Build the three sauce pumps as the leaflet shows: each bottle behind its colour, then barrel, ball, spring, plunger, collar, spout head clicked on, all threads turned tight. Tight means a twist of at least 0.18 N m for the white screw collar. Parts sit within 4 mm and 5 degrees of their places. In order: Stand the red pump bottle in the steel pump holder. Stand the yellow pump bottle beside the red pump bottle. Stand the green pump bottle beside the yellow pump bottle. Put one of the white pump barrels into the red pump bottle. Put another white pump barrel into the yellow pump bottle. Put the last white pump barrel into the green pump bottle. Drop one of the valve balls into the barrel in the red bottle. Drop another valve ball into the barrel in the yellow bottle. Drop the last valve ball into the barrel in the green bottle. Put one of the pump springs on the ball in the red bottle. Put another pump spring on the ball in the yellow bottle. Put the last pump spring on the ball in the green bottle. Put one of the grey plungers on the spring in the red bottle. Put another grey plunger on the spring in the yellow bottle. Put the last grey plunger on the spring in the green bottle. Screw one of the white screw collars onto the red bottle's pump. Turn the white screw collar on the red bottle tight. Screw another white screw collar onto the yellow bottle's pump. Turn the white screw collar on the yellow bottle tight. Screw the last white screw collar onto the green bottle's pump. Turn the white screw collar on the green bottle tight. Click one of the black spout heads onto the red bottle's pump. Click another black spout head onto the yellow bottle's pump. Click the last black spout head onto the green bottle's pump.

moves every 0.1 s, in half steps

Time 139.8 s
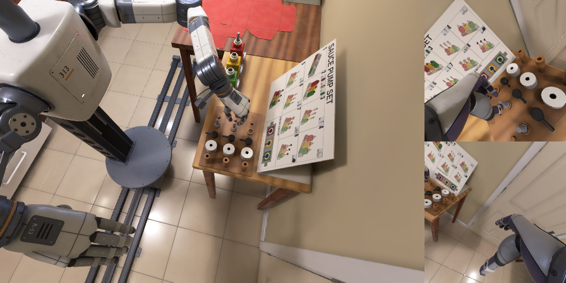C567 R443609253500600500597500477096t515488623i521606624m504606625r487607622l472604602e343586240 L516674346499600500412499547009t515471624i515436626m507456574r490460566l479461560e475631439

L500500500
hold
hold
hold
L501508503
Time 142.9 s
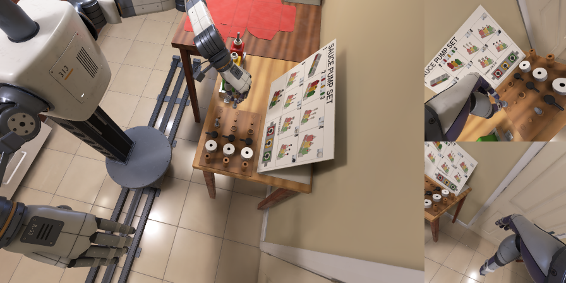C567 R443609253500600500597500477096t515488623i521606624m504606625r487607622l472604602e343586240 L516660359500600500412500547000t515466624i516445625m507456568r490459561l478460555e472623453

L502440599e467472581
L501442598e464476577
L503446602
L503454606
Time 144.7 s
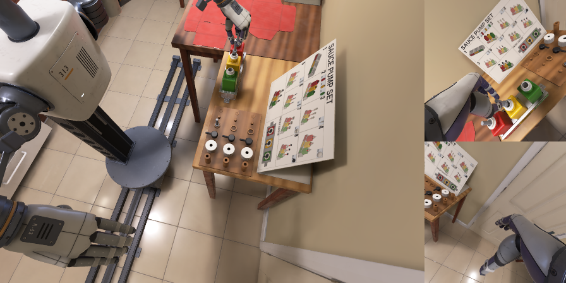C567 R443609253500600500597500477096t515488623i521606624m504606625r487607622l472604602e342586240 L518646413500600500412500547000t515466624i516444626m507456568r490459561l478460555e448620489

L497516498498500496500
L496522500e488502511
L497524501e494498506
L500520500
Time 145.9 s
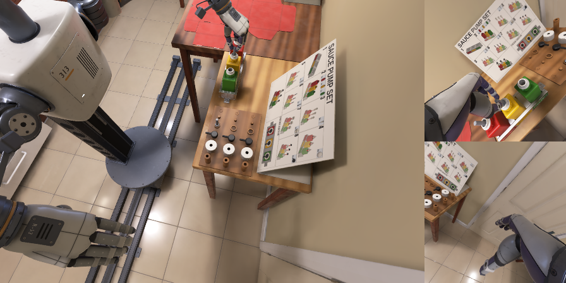C567 R443609253500600500597500477096t515488623i521606624m504606625r487607622l472604602e343586240 L517652413501600499412502547001t515466624i516444625m507456568r490459561l478460555e446621490

Lt500502500i500498500
L500496500t500504500i499496500
L500484500t500506500i499492499m500500502r500500501l500500501
L499470497t500504500m500501503r500500502l500500502
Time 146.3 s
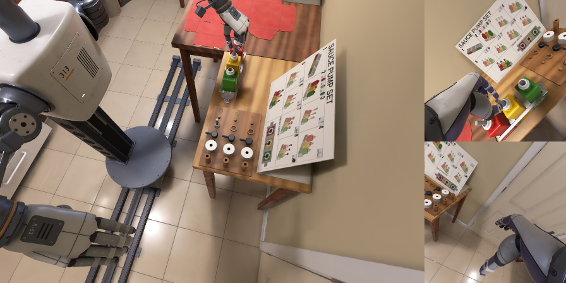C567 R443609253500600500597500477096t515488623i521606624m504606625r487607622l472604602e343586240 L517650413501600499412502547008t515470624i515439625m507456569r490459561l478460556e446620490

L496464488t500501500i499495500m500501503
L492470471m500501503r499500502l500500502
L485496445m499500502r499500502
L478522419m499500502l500500501
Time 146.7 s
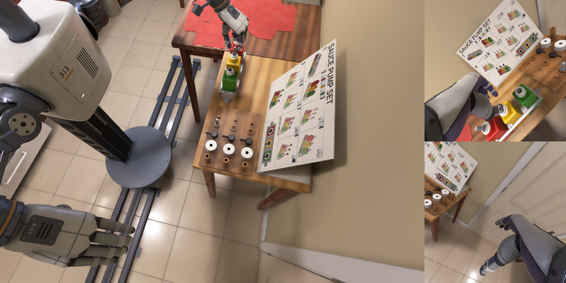C567 R443609253500600500597500477096t515488623i521606624m504606625r487607622l472604602e343586240 L515647405502600499412502547009t515470624i515436626m506457573r490459564l478460558e450619487

L474540404m500499502l500500501
L473544399r500501501
L473544399501500503500
L473542399l501501501e548510436
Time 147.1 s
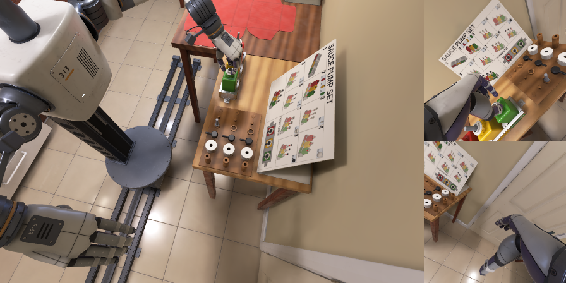C567 R443609253500600500597500477096t515488623i521606624m504606625r487607622l472604602e343586240 L509655385500600499412501547009t515470624i515436626m507456574r490459565l478460559e459622476

L473542399r500501501
L471540398
L471542401
L471542401
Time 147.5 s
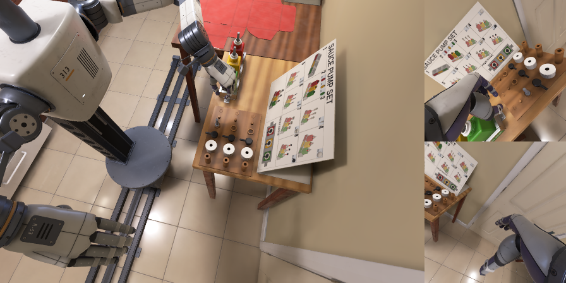C567 R443609253500600500597500477096t515488623i521606624m504606625r487607622l472604602e343586241 L503664364500600500412500547009t515470624i515436626m507456574r490460566l479461560e468626461

L473544406
L476546415
L485542445e512516453
L494536477
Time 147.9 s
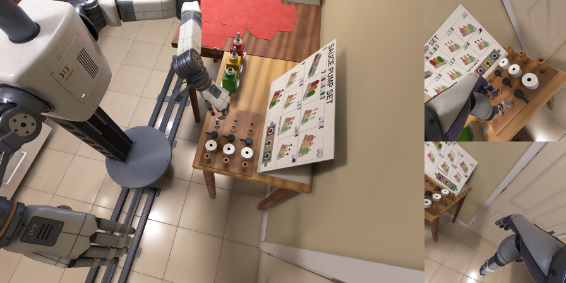C567 R443609253500600500597500477096t515488623i521606624m504606625r487607622l472604602e343586240 L499673350500600500412500547009t515470624i515436626m507456574r490460566l479461560e473630446

L498520496500500500500
L498510499
hold
hold
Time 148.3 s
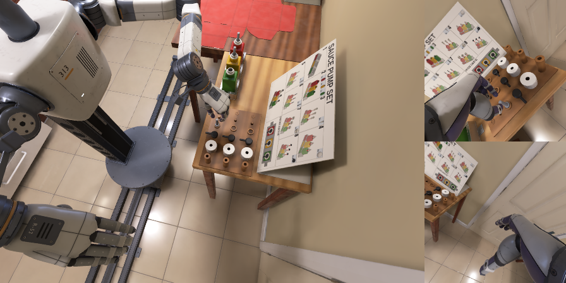C567 R443609253500600500597500477096t515488623i521606624m504606625r487607622l472604602e343586240 L499675350500600500412500547009t515470624i515436626m507456574r490460566l479461560e473631445

hold
hold
hold
L501508503
L501518503
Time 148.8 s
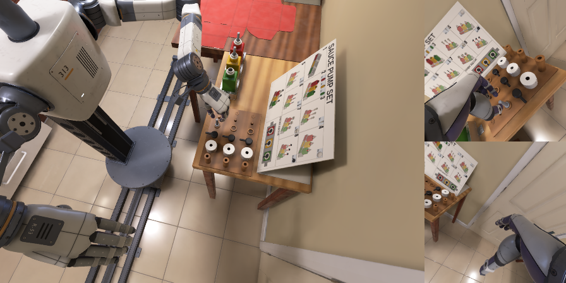C567 R443609253500600500597500477096t515488623i521606624m504606625r487607622l472604602e343586240 L499676350500600500412500547009t515470624i515436626m507456574r490460566l479461560e473632445

L501524503
L500522500
L500512500
hold
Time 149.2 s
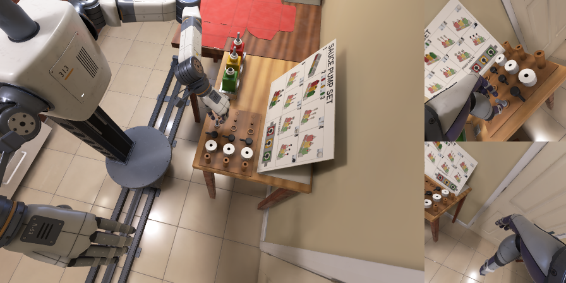C567 R443609253500600500597500477096t515488623i521606624m504606625r487607622l472604602e343586240 L499679350500600500412500547009t515470624i515436626m507456574r490460566l479461560e473634446

hold
L500502500t500495500i501506500
hold
Li501506500
Lt500496500i500504500
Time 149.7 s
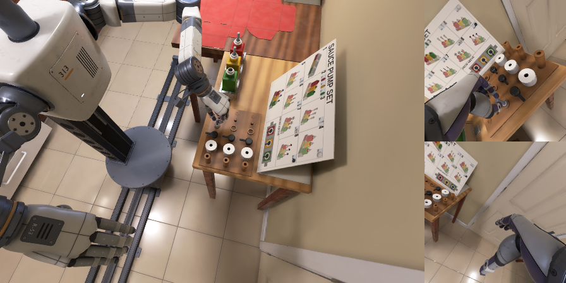C567 R443609253500600500597500477096t515488623i521606624m504606625r487607622l472604602e343586240 L499679350500600500412500547002t515466624i516441626m507456575r490460566l479461560e473634446

Lt500497499i500505499m500500499r500499499l500500499
Lt500495499i501507498m500500497r500500497l500500497
Lt500494499i501507498
Lt500494498m500500497r500500497
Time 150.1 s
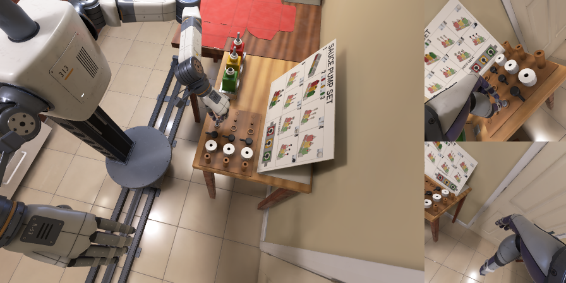C567 R443609253500600500597500477096t515488623i521606624m504606625r487607622l472604602e343586240 L499679350500600500412500547000t515465625i516444626m507456572r490460563l478461557e473634446

Lm500500497r500500497l501499498
L500498500t501495499i501504499m500500497l501499498
L500484500t501496499m500500497r500499498
L501464503t501495499i501505498
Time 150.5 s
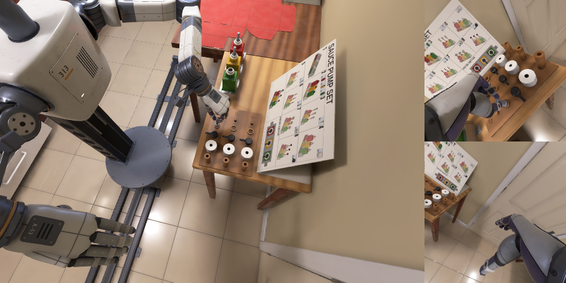C567 R443609253500600500597500477096t515488623i521606624m504606625r487607622l472604602e343586240 L499677350500600500412500547000t515465624i516443626m507456568r490460561l479460555e473634446

L502438511t501496499i501504499
L507422526t500497499i500503499
L517422551m500500501r500500501e491458547
L527430580t501498499l500500501e481458566
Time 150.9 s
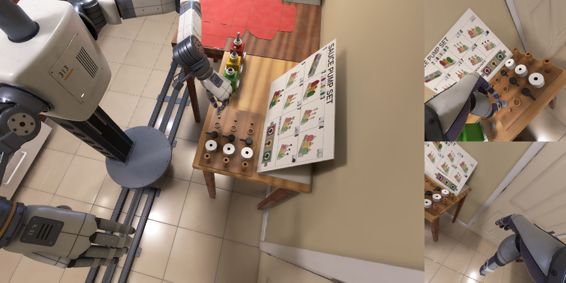C567 R443609253500600500597500477096t515488623i521606624m504606625r487607622l472604602e342586240 L502663357500600500412500547000t515465624i516443626m507456568r490459561l479460555e472627450

L532436594i500502499m500500502
L529438595t501497499i500503499r500500501
L531438596t501495499i501505499
L532440594t500494499m500500499r500499499l500500499
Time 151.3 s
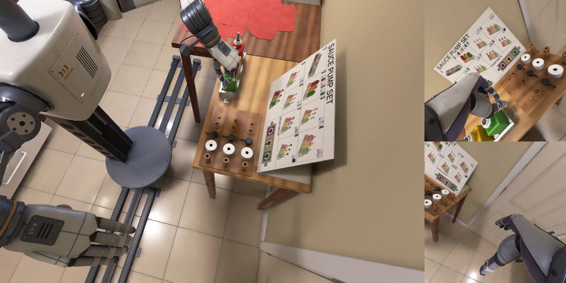C567 R443609253500600500597500477096t515488623i521606624m504606625r487607622l472604602e342586240 L507652374500600499412500548000t516465624i516443626m507456570r490460562l479460556e466621466

L530452593i501506498m500500498r500499498
L528468589l500500498
L521490566t501496499i501504499
L513508539t501497499i500503499l501500500
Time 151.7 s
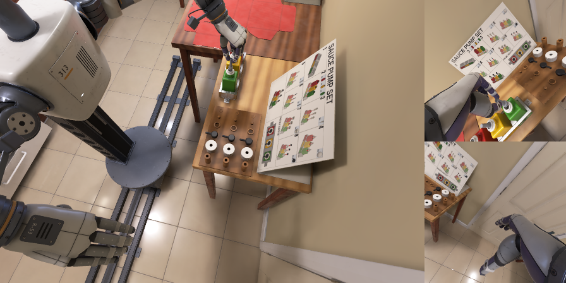C567 R443609253500600500597500477096t515488623i521606624m504606625r487607622l472604602e342586240 L513645393500600499412500548000t515465624i516443626m507456568r490459560l478460554e459619477

L505512515i500502499m500500501r500500501l501500501
L502506504t500498499m499500502r500501502l501500502
hold
Lt501495499i501505499m500500502
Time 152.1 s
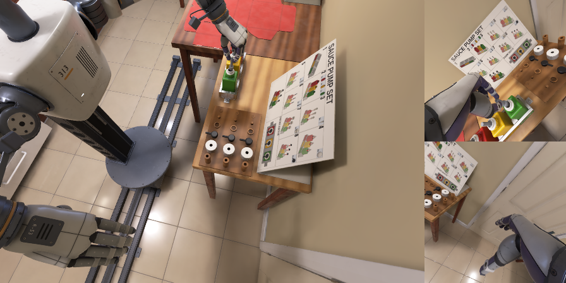C567 R443609253500600500597500477096t515488623i521606624m504606625r487607622l472604602e342586240 L513646394500600500412500548000t515465624i516443625m506456570r490459562l479460556e458620478

Lt501494499i501506499m500500499
Lm500500498r500499498l500500499
Lm500500497
Lt500496499i500504499
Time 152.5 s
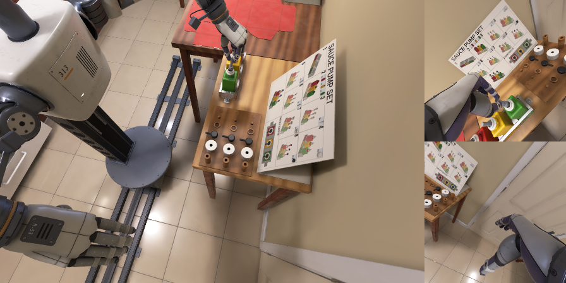C567 R443609253500600500597500477096t515488623i521606624m504606625r487607622l472604602e343586240 L513646394500600500412500547000t515465625i516444626m506456568r490459560l479460555e458620478

Lt500497499i500503499m500501500
Lm500500501r500500501l500500501
Lt501498499i501502499m500500502r500500502
L497504501498500499500i500502499m500500503r500501502l500500502e496492507
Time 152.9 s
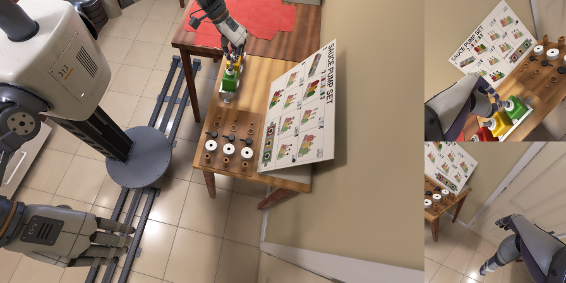C567 R443609253500600500597500477096t515488623i521606624m504606625r487607622l472604602e343586240 L513646394500600500412500547000t515465624i516443626m506456569r490459561l479460556e458620478

L494512501496500495500i500501499r500501502e489498514
Re502502501 L493518500495500492500t500498500m500500502l500501502e489508514
L496522500t500496499i501504499l500501501
L500522500t500494498i501506498m500500499r500499499l500500499
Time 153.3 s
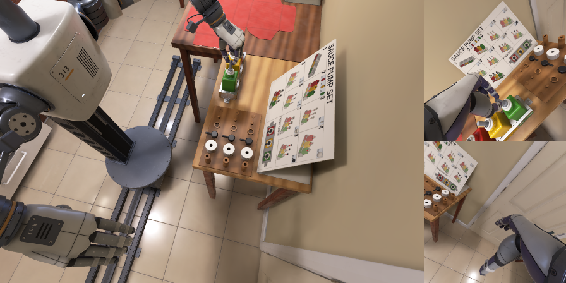C567 R443609253500600500597500477096t515488623i521606624m504606625r487607622l472604602e343586240 L512650394504600498412504547000t515465624i516443626m506456571r490460563l478461558e456621481

L500520500m500500497r500499498l501499498
L500512500r500500497l501499498
L500506500m500500497r499500497l500499498
Lt501494499m500500498r499499498
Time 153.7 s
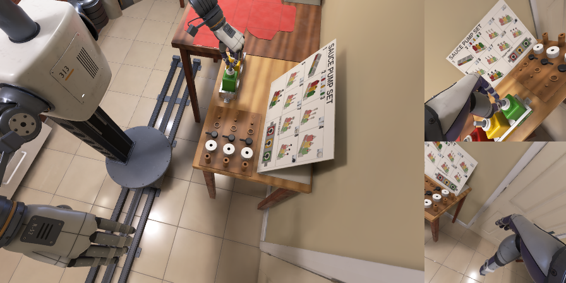C567 R443609253500600500597500477096t515488623i521606624m504606625r487607622l472604602e343586240 L512652394504600497412504547000t515464624i516444625m506456568r490459560l479459555e456622481

Lm500500498l500500498
hold
hold
Lt501496499i501504499
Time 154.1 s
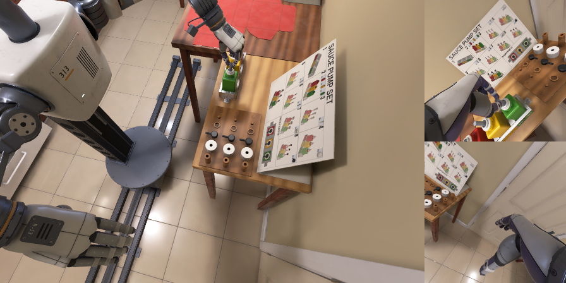C567 R443609253500600500597500477096t515488623i521606624m504606625r487607622l472604602e343586240 L512652394504600497412504547000t515464624i516443625m506456567r490458559l478460554e456622481

L500498500t500499500i500502500
Lt500501500i500499500
L500498500t500503500i500497500l500500501
L500488500t500505500i499495500
